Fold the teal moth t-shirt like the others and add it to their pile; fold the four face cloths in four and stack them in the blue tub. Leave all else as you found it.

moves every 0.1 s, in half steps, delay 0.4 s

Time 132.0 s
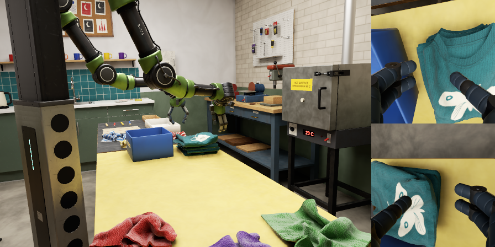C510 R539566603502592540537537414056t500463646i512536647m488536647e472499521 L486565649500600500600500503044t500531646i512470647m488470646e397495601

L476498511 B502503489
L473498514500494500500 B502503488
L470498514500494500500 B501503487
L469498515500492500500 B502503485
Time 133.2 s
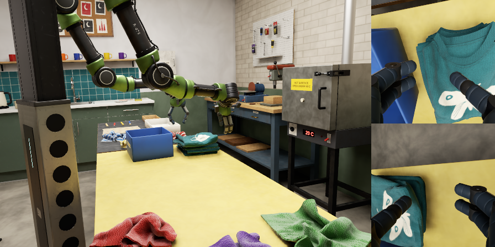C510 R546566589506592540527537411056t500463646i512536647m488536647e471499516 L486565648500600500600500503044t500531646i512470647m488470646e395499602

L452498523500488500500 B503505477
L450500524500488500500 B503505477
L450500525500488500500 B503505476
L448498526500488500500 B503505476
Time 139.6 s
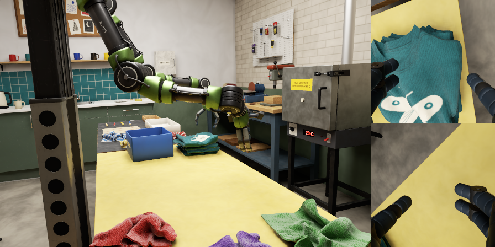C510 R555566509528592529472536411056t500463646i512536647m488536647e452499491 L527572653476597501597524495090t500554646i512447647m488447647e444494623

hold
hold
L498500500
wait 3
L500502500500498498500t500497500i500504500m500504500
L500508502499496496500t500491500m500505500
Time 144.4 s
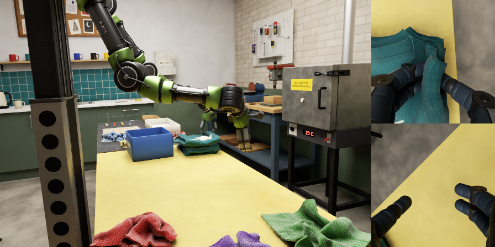C510 R555566509528592529472536411056t500463646i512536647m488536647e452499491 L529589656489599499599511505004t500509644i512489646m488488646e446493625

L494498499t500489495
hold
hold
L496498501
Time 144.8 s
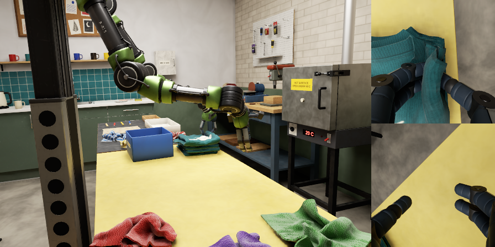C510 R555566509528592529472536411056t500463646i512536647m488536647e452499491 L528589656489599499599511505004t500509644i512488646m488487646e445493625

hold
L494498499
hold
L494498499m500509496
hold
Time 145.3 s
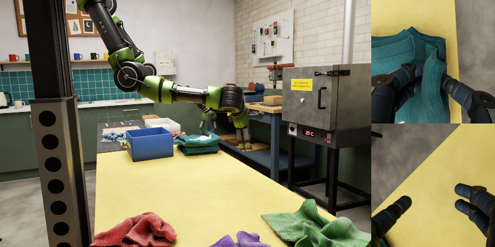C510 R555566509528592529472536411056t500463646i512536647m488536647e452499491 L528589656489599499599511505004t500509644i512488646m488488646e445494625

L494500499
Lm500510496
L494498499t500488494
hold
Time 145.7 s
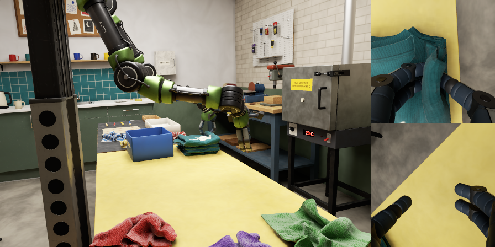C510 R555566509528592529472536411056t500463646i512536647m488536647e452499491 L527589656489599499599511505004t500509644i512488646m488487646e444494624

L494498499
Li500511496
Lm500511496
L496498499t500487494
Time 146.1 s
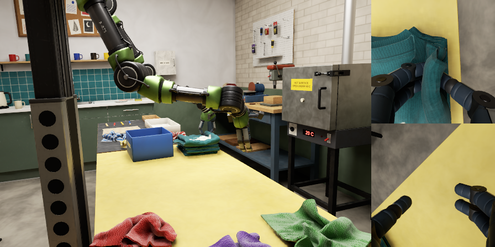C510 R555566509528592529472536411056t500463646i512536647m488536647e452499491 L527589656489599499599511505004t500509644i512488646m488487646e443494624

hold
hold
hold
L496498499500500498500t500488494
L494498499501500496500m500510496
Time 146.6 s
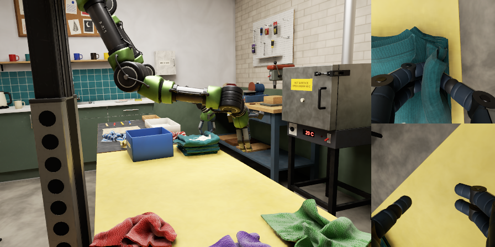C510 R555566509528592529472536411056t500463646i512536647m488536647e452499491 L526589655489599499599511505004t500509644i512488646m488487646e443495624

L492498498
L492496498501500494500
L490498498
L490498498499500496500
L494498499499500496500
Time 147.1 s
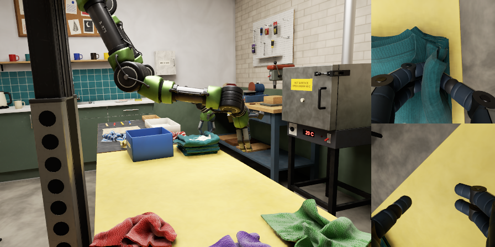C510 R556566509528592529472536411056t500463646i512536647m488536647e452499491 L526589655490599500599510505004t500509644i512488646m488488646e442495624

Lm500511496
hold
hold
Lt500490495i500509496m500509496
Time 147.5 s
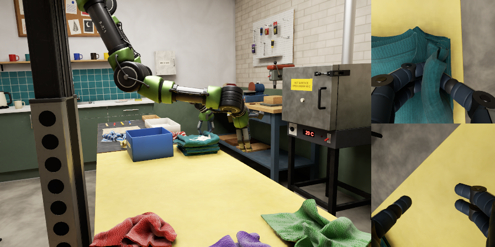C510 R555566509528592529472536411056t500463646i512536647m488536647e452499491 L525589655492600500600508505004t500509644i512489646m488488646e439497623

L498496500t500499499i500501499m500501499
Lt500510501i500493500m500493500
Lt500513502i500490501m500490501
Lt500514502i500489501m500490501
Lt500508501i500494501m500494501
Lt500503500i500497500m500498500
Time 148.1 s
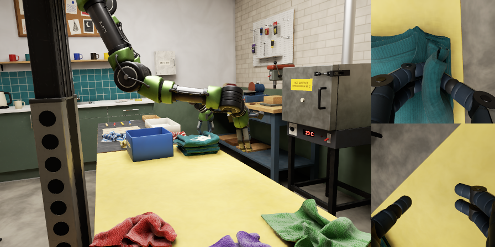C510 R555566509528592529472536411056t500463646i512536647m488536647e452499491 L525589655493600500600507505006t500510644i512488646m488487646e438497622

hold
Lt500499500
hold
L496496499
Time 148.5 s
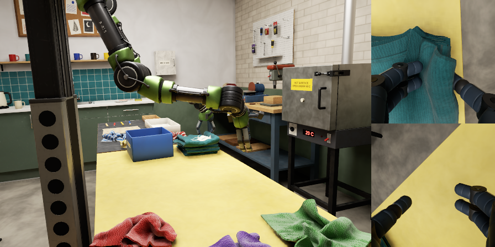C510 R555566509528592529472536411056t500463646i512536647m488536647e452499491 L525589655493600500600507505028t500523646i512478647m488479646e438497622

hold
L496496499
L498496500
hold
L498496500
L498490500
L498484500
L498474500
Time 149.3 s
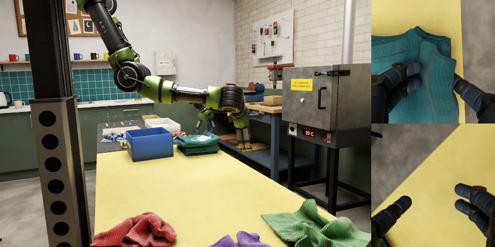C510 R555566509528592529472536411056t500463646i512536647m488536647e452499491 L525588655493600500600507505028t500523646i512478647m488479646e438497622

L500464500
L498456500
L496454499
L492454500
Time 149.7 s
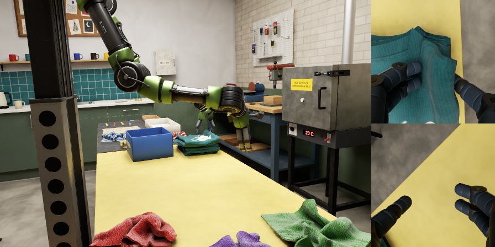C510 R555566509528592529472536411056t500463646i512536647m488536647e452499491 L525587655493600500600507505028t500523646i512478647m488478646e437498622

L488454499500504500500
L482454500500506500500
L478456497500508500500
L478456499500506500500
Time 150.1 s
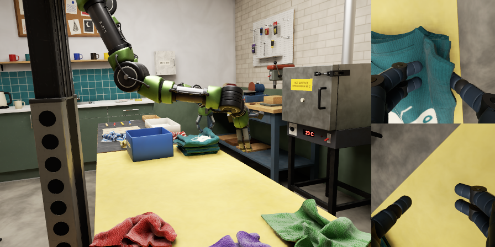C510 R555566509528592529472536411056t500463646i512536647m488536647e452499491 L525580655493600500600507505028t500523646i512478647m488478646e435499621

L476458499500506500500
L476458499500506500500
L476460499500508502500
L476462499500508502500
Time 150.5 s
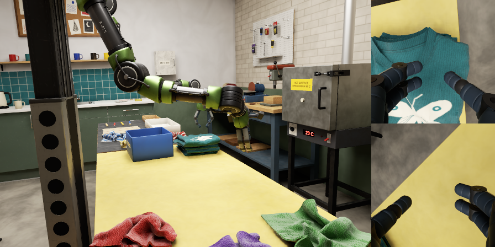C510 R555566509528592529472536411056t500463646i512536647m488536647e452499491 L522572655494600500600506502028t500523646i512478647m488478646e431501619

L478464499
L482470500500504500500
L486476499500504500500
L490484500
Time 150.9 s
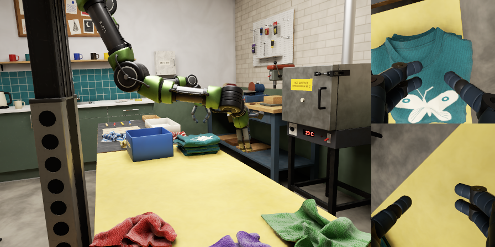C510 R555566509528592529472536411056t500463646i512536647m488536647e452499491 L518566655493600500600507498028t500523646i512478647m488478646e426502618

L494490499
hold
hold
hold
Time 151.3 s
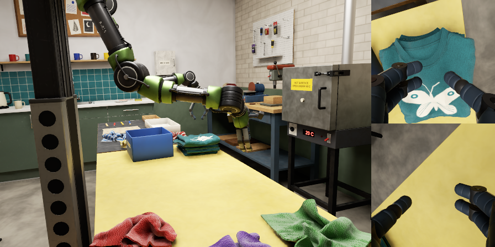C510 R555566509528592529472536411056t500463646i512536647m488536647e452499491 L516561655493600501600507495028t500523646i512478647m488478646e424503617

L489504495500500498500t500502500i500498500m500498501
L480510489499498496500
L465518482499496494500m500498500
L456522478500494492500
L450526477500494490500
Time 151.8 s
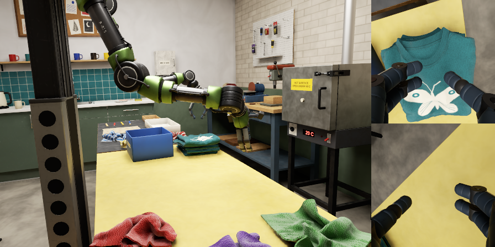C510 R556566509528592529472536411056t500463646i512536647m488536647e452499491 L515560655493600501600507495029t500523646i512477647m488478646e423503617

L450528475501494488500
L450528475501494488500
L450528475500494490500
L450528475500492490500
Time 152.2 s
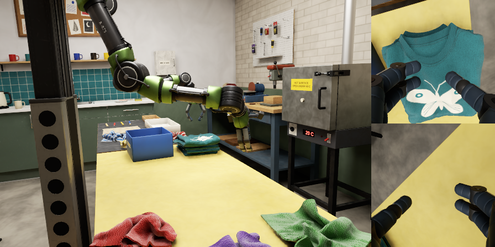C510 R555566509528592529472536411056t500463646i512536647m488536647e452499491 L509564651497600500600503498032t500525646i512476647m488476646e415505613

L450528475500492490500
L450530475501492488500
L452532477501492488500
L455538480501492488500
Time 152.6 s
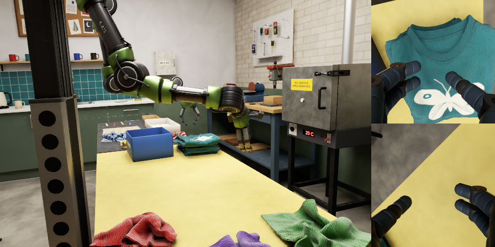C510 R555566509528592529472536411056t500463646i512536647m488536647e452499490 L502568648503600500600497501032t500525646i512476647m488476646e407506609

L461544481501490486500
L467550484501490486500
L472552488501490486500
L479550491500492490500
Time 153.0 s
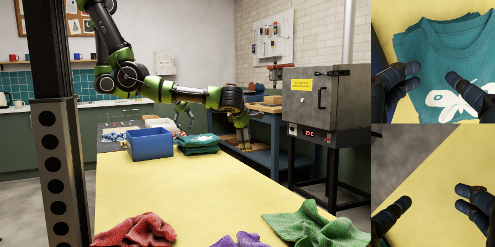C510 R555566509528592529472536411056t500463646i512536647m488536647e452499490 L493574643511599501599489506032t500525646i512476647m488476646e394506602

L487546495500496492500
L494538499
L498528500
L498516502
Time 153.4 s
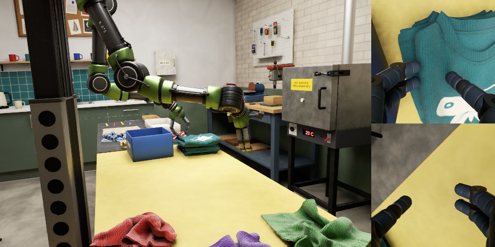C510 R555566509528592529472536411056t500463646i512536647m488536647e452499490 L489582641518598502598482511032t500525646i512476647m488476646e389505599

hold
hold
L498500500
hold
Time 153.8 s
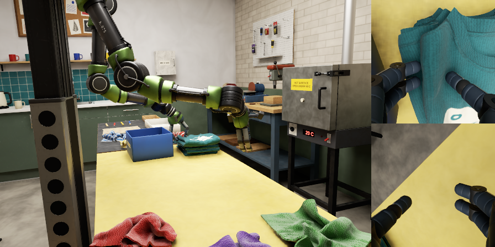C510 R556566509528592529472536411056t500463646i512536647m488536647e452499490 L488589640520598502597480512032t500525646i512476647m488476646e389505599

hold
Lt500494500i500505500m500505500
hold
Lt500494500i500505500
Lt500494500i500505500m500505500
Lt500494499i500505500m500505500
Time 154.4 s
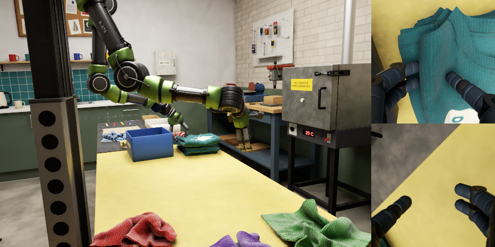C510 R555566509528592529472536411056t500463646i512536647m488536647e452499490 L488589640520598502597480512032t500525646i512476647m488476646e389505599

Lt500494499i500505500
Lt500494500i500505500m500505500
Lt500495500i500505500m500505500
Lt500495500i500505500m500505500
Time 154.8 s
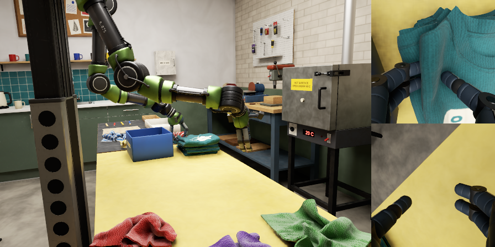C510 R555566509528592529472536411056t500463646i512536647m488536647e452499490 L488589641520598502597480512019t500518646i512482647m488482646e389505599

Lt500494500i500505500m500505500
Lt500494500i500506500m500505500
Lt500494500i500506500m500505500
Lt500493499i500506499m500506499
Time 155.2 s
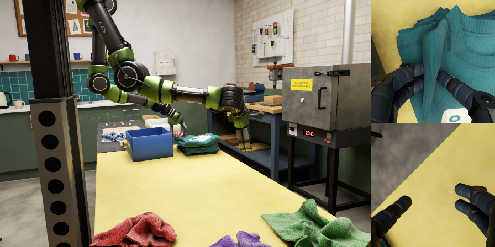C510 R555566509528592529472536411056t500463646i512536647m488536647e452499490 L488589641520598502597480512007t500511646i512488647m488488647e389505599

Lt500497499i500507499m500507499
Li500508499m500508499
Lm500503499
Lt500484493i500510495m500510495
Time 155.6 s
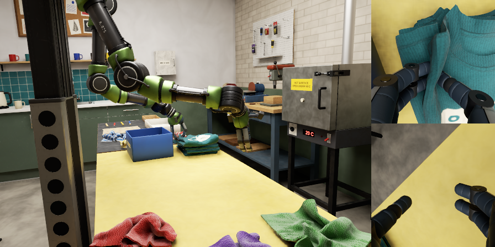C510 R555566509528592529472536411056t500463646i512536647m488536647e452499490 L488589640520598502597480512001t500509647i512492648m488490648e389505599

Lt500474487i500517491m500517491
Lt500467481i500522487m500523488
Lt500469481
hold
hold
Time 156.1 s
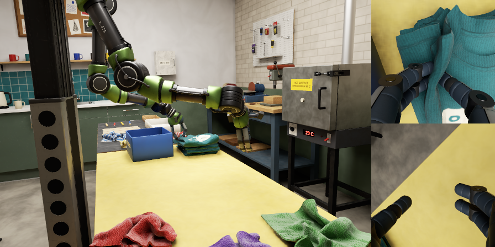C510 R555566509528592529472536411056t500463646i512536647m488536647e452499490 L488589640520598502597480512000t500510648i512494648m488492648e389505599

Lt500471482
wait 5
L498496500500500502500
L498492500501500504500
L498488500500500508500
L498486498500500510500
L497484497497500512500
L494484499497500514500
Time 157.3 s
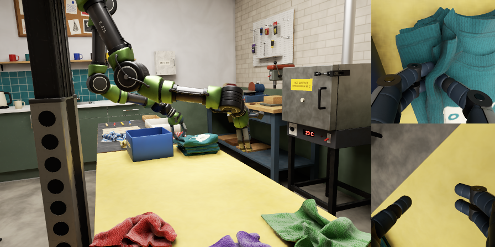C510 R555566509528592529472536411056t500463646i512536647m488536647e452499490 L488589640520598502597480512000t500507646i512494648m488493647e389505599

L492486498498500516500
L488490497498500518500
L486494497498500520500
L486494497498500520500
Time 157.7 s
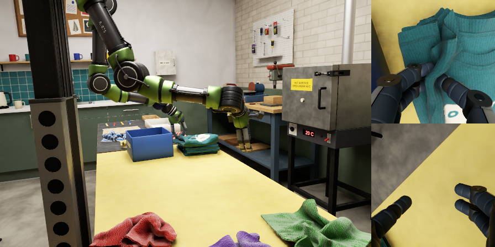C510 R555566509528592529472536411056t500463646i512536647m488536647e452499490 L488587640515599502598485512000t500507646i512494648m488493647e389506600

L486496497498500518500
L488496497499500514500
L490498498497500512500
L492498498498500508500
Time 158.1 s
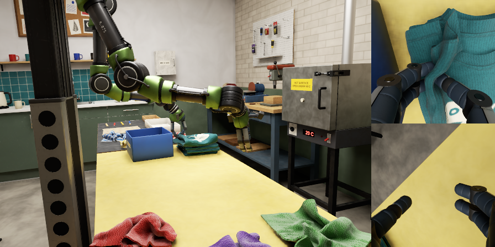C510 R555566509528592529472536411056t500463646i512536647m488536647e452499490 L486585640503600500599497512000t500507646i512494648m488494647e392506601

L494498499499500506500
hold
hold
hold
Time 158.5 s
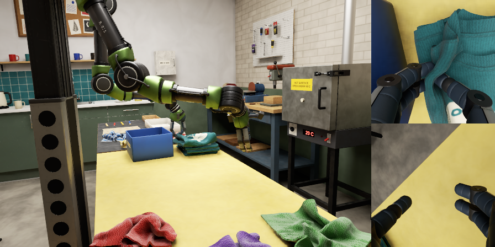C510 R555566509528592529472536411056t500463646i512536647m488536647e452499491 L484585639496600500599504512000t500507646i512494648m488494647e393506602

hold
hold
L500500500500500498500
L504502501501500494500
L508502502500500492500
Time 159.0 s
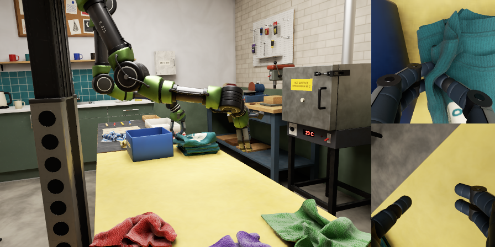C510 R555566509528592529472536411056t500463646i512536647m488536647e452499491 L484584639493600499599507513000t500507646i512494648m488494647e394506603

L507502504500500492500
L509502504500500492500
L507502504502500492500
L505500503
hold
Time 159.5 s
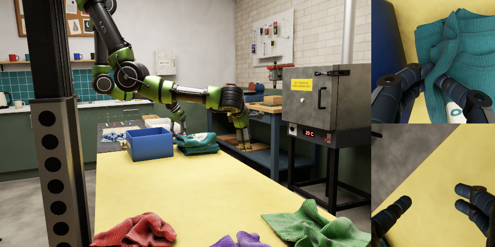C510 R555566509528592529472536411056t500463646i512536647m488536647e452499491 L485585639496600499599504513000t500507646i512494648m488494647e393506602

hold
hold
hold
Lt500474484i500520489m500519490
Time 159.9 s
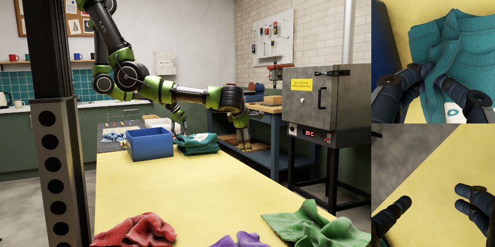C510 R555566509528592529472536411056t500463646i512536647m488536647e452499491 L486585640500600500599500513000t500507646i512494648m488494647e393506602

Lt500489492i500507494m500506495
L498498500t500509498i500490498m500490499
Lt500517499i500484499m500484500
Lt500520501i500482501m500483501
Lt500513501i500488501m500488501
Lt500505500i500495500m500496500
hold
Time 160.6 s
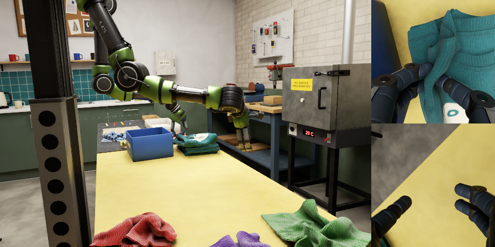C510 R555566509528592529472536411056t500463646i512536647m488536647e452499491 L486585640500600500599500513002t500509644i512490646m488490646e393506602

Lt500499500i500501500
Lt500498500i500502500m500502500
L498498500t500494499i500505499m500505499
L498496500t500490497i500508498m500508498
Lt500493498i500506498
L498496500t500504501i500497501m500497501
hold
